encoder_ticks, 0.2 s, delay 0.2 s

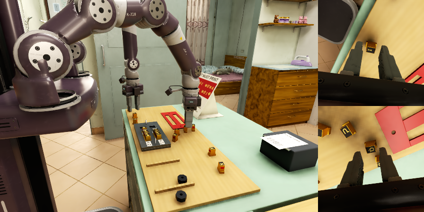R joints -22 52 19 69 -1 40 41, 509 -8 57, -1 -1 -100, 31 95 -1, 32. L joints 6 18 40 120 1 3 -76, 304 216 65, -1 0 -100, 94 35 -1, 32. Torso joints 687. Base. Camera 204 -662 375, 25 91 -32, 97 -26 0
1796,2638,2265,2839,2040,2505,2513,32,2119,2248,2500,3416,2055,2082,1179,32,687,0,0,2048

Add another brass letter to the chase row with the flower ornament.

1793,2666,2274,2826,2043,2478,2487,32,2119,2247,2500,3416,2054,2082,1179,32,687,0,0,2048
